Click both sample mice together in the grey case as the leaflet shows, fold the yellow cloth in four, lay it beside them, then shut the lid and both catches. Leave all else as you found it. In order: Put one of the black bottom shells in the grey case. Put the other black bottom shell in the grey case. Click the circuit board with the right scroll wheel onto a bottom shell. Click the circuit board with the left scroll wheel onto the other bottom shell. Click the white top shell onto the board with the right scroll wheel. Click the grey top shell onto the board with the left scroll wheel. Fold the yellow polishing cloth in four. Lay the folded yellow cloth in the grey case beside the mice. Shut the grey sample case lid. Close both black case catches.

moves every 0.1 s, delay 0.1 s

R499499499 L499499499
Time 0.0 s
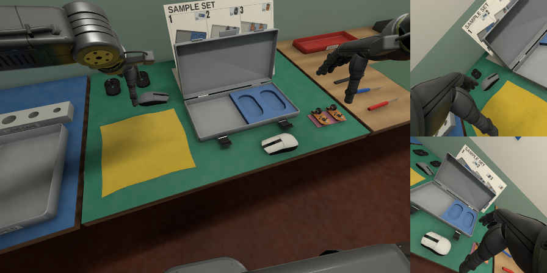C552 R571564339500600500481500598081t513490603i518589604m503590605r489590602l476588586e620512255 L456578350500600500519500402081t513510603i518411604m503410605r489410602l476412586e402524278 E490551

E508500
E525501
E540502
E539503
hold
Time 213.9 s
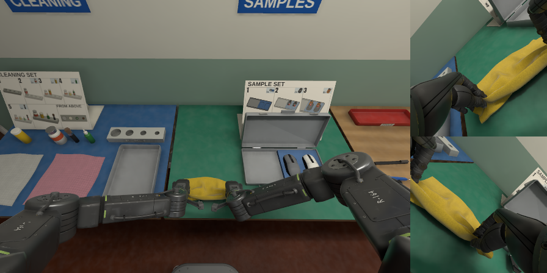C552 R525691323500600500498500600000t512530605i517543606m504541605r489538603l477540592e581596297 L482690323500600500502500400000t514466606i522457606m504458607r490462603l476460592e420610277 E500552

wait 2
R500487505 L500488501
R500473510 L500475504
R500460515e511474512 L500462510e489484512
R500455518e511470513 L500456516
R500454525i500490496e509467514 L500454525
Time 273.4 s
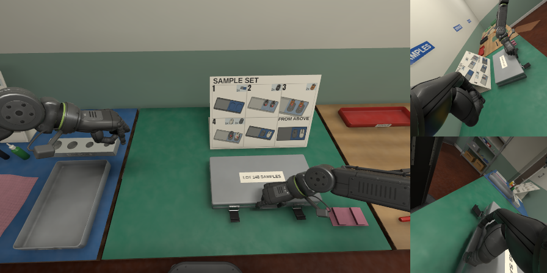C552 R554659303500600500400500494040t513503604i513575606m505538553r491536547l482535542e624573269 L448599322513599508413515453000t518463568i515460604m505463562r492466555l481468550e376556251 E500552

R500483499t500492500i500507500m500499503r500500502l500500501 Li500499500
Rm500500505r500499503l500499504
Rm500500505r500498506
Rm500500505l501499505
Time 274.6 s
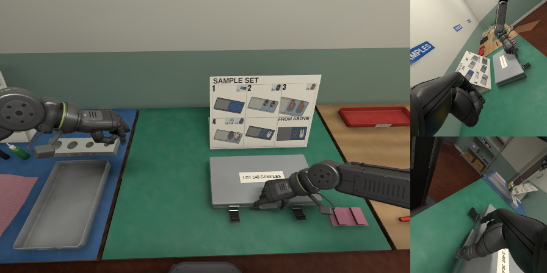C552 R554654303500600500400500494044t537509605i514593602m504538578r492532561l482533552e625571268 L448599322513599508413515453000t518463567i515460604m505463562r492466555l481468550e376556251 E500552

Rt501568461i507519486m500584499r494583519l483564522 Li500501500
Rt485544473m501555481r496572489l483561502 Li500499500
Rt485520489i502504496m501513492r500530487l493534492
Rt491504499i498493506r500507494l499511493
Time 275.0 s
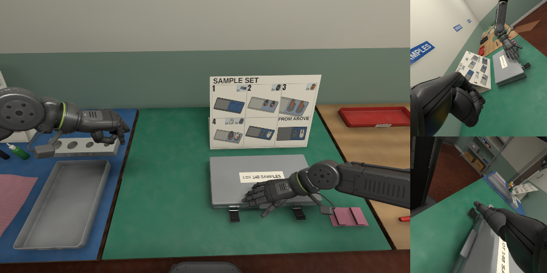C552 R554654303500600500400500494026t554583565i522617585m504626590r485615589l465593580e625570268 L448599322513599508413515453000t518463567i515461604m505463562r492466555l481468550e376556251 E500552

Rt495490507i492469520m499463516r501481511l501496503
Rt490478510i492441523m500427501r503440509l506469509 Li500499500
Rt482467507i496433513m501421472r506421480l514441494
Rt473461497i499449502m502447461r505438458l514444473 Li500499500
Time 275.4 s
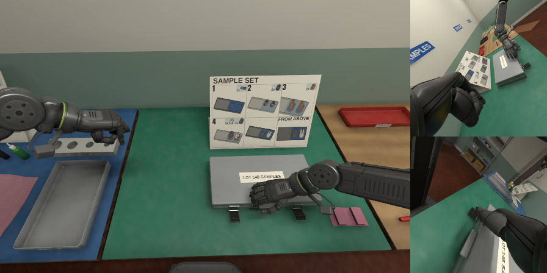C552 R554654303500600500400500494000t543572573i514579607m503571604r487579601l469579587e625570268 L448599322513599508413515453000t518463567i515462604m505463562r492466555l481468550e376556251 E500552

Rt479472496i500475497l507466466 Li499497501
Rt487484496r501496480l503490475
Rt494494498i501496499m500499495r500500494l503499490
R500499499i500497499m500500496l501500496 L502500498
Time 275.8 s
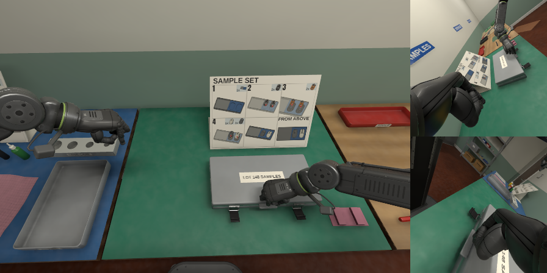C552 R554654303500600500400500494000t520539569i514543606m505537567r491534557l480532553e625570268 L448599322513599508413515453000t518463567i515461604m505463562r492466555l481468550e376556251 E500552

R503493498500497500500i500497499r500500499l501500498 L509504495500503501500
R507487496500493500500t499499499m500500498 L518509491499506501500
R517484493500489500500 L529516487499510502500
R527486489500485500500 L539521483499513502500
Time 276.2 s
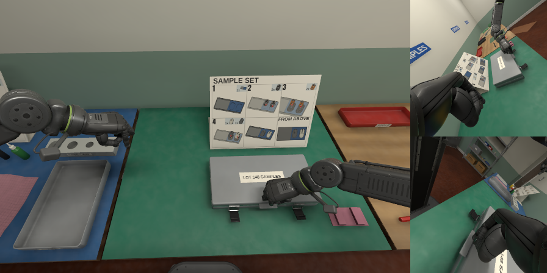C552 R555651303500600500401500489000t518537568i514540604m505537563r491534555l481532550e626570267 L452601321513599507411514457000t518463567i515461604m505463562r492466555l481468550e376556253 E500552

R535490486500483500500 L546525480500515502500
R539494484500482500500i500501500 L549527478500516502500
R541498483500481500500 L550528477500516502500e520517539
R540501482499481500500 L550528477500517502500e524518541
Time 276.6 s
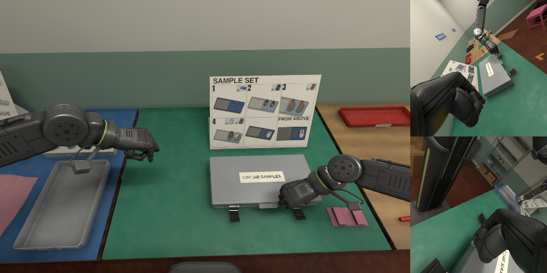C552 R567648299500600501405500470000t518537568i515539604m505536562r491534555l481532550e629566261 L467610315511599504404511473000t518463567i515461604m505463562r492466555l481468550e380562263 E500552

R536506484499482499500 L550528477499517502500
R531511486499484499500i500501500 L549529478500517503500
R522514491500487499500 L549529478500516503500
R513513494500491500500i500501500 L549529477500516502500
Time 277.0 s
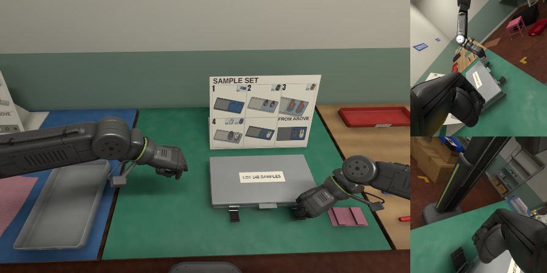C552 R579650294500600500413500451000t518537568i515538604m505536562r491534555l481532550e630564257 L485621307508600501401508493000t518463567i515461604m505463562r492466555l481468550e389569278 E500552

R505509497i500501500 L549529477500516502500
R501504498500498499500 L548530477501517502500
R499501499500499499500i500501500 L548531478501517502500e550522529
L547532478501517502500
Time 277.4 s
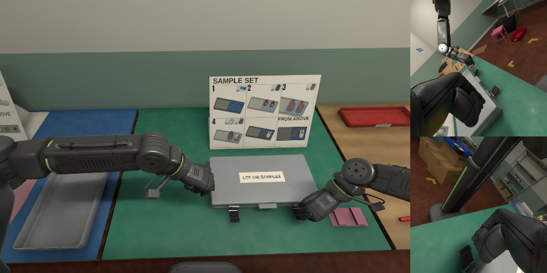C552 R581653293500600500416500445000t518537568i515537604m505536562r491534555l481532550e630565258 L502632300505600499401505513000t518463567i515461604m505463562r492466555l481468550e403578290 E500552

Ri500501500 L547533478501516502500
L545534479501516502500
L540533481502515502500
Ri500501500 L533531484501514501500
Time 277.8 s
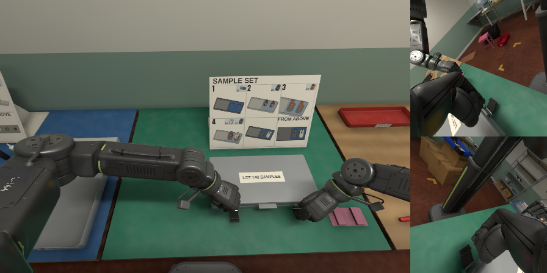C552 R581654293500600500417500445000t518537568i515537604m505536562r491534555l481532550e629565258 L519644294501600499405502532000t518463567i515461604m505463562r492466555l481468550e422586299 E500552

L524526488501511501500
L515521492501507500500
R499499499 L507512496501504500500
L502506498
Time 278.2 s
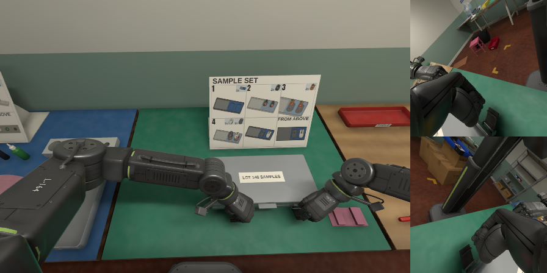C552 R581654293500600500417500445000t518537568i515537604m505536562r491534555l481532550e629565258 L527653290500600500410500544000t518463567i515461604m505463562r492466555l481468550e434591300 E500552

hold
hold
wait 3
R498499499 L498499499
hold
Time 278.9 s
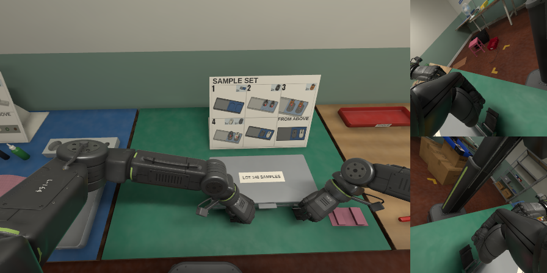C552 R581654293500600500417500445000t518537568i515537604m505536562r491534555l481532550e629565258 L527654290500600500411500545000t518463567i515461604m505463562r492466555l481468550e436592300 E500552

L498499499
hold
hold
R499508499 L498508497
R499518498 L497518496
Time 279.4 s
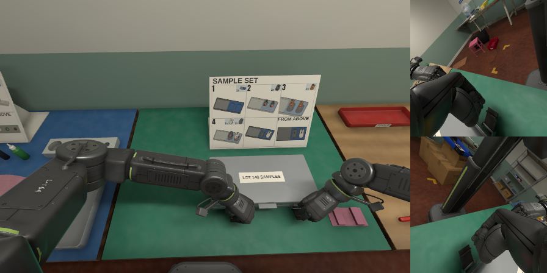C552 R581654293500600500417500445000t518537568i515537604m505536562r491534555l481532550e629565258 L527654290500600500411500545000t518463567i515461604m505463562r492466555l481468550e435592300 E500552

R499526497e495510512 L497526495
R499529496e494511513 L498529496
R499528498 L499529497
R499526500 L499526500
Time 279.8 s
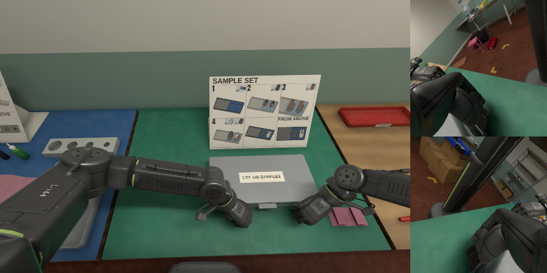C552 R581663292500600500417500445000t518537568i515537604m505536562r491534555l481532550e628568262 L527662289500600500411500545000t518463567i515461604m505463562r492466555l481468550e436596298 E500552

R499518504 L499518504
R499509507 L499510508
R499500509 L499501509
R499495508 L499495509
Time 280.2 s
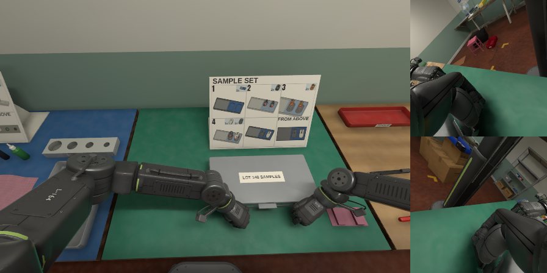C552 R581669294500600500417500445000t518537568i515537604m505536562r491534555l481532550e625572265 L527669291500600500411500545000t518463567i515461604m505463562r492466555l481468550e438599296 E500552

R499491508 L499490508
R499488508 L499488508
R499487510 L499488509
R499487512i499502501 L499488510e499491507
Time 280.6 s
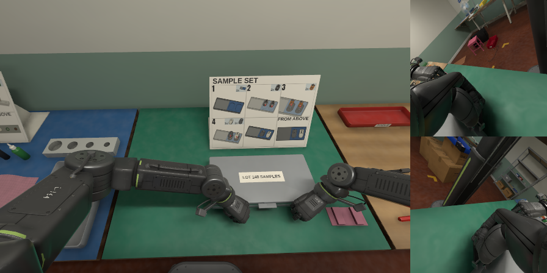C552 R581666297500600500417500445000t518537568i515537604m505536562r491534555l481532550e625572266 L526666294500600500411500545000t518463567i514460604m505463562r492466555l481468550e438597297 E500552

R499489512 L499490511e500491506
R499492512i499504501 L499492511
R499494511i499504501 L499494511
R498496509i499504501 L498496509
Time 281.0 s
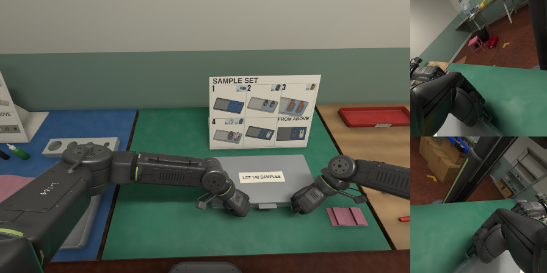C552 R581663301500600500416500445000t518537568i515539604m505536562r491534555l481532550e625571267 L526662297500600500411500545000t518463567i515460604m505463562r492466555l481468550e437595299 E500552

R498497506 L499498506
Ri499502501
Ri500502501
Ri500501500
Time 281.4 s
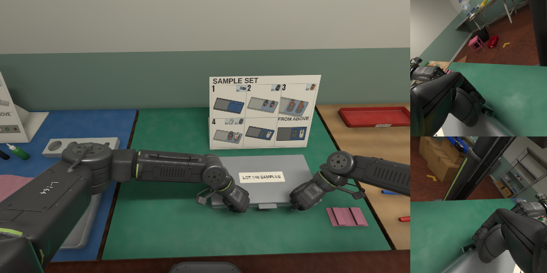C552 R580662303500600500417500445000t518537568i514540605m505536562r491534555l481532550e624571268 L526662300500600500411500545000t518463567i515460604m505463562r492466555l481468550e438594299 E500552

Ri500499500
R500499498 L499499498
R500497495i500501500 L499497495
R500491491 L499492492
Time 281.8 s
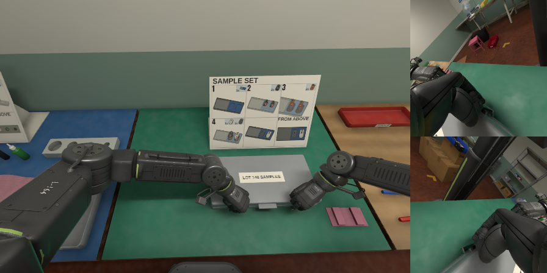C552 R580662303500600500417500445000t518537568i515540604m505536562r491534555l481532550e624571268 L526662300500600500411500545000t518463567i515460604m505463562r492466555l481468550e438594299 E500552

R500478491 L499478492
R501464494 L498464494
R505457494 L493457494
R512457492 L486458491
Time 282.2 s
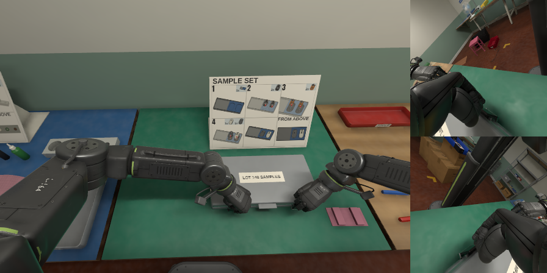C552 R581654301500600500416500445000t518537568i515540604m505536562r491534555l481532550e627568264 L526654298500600501411500545000t518463567i515460604m505463562r492466555l481468550e436591300 E500552

R519459489 L479459487e476477506
R524461486 L475461485
R523466487 L475467485
R520473488 L479474487
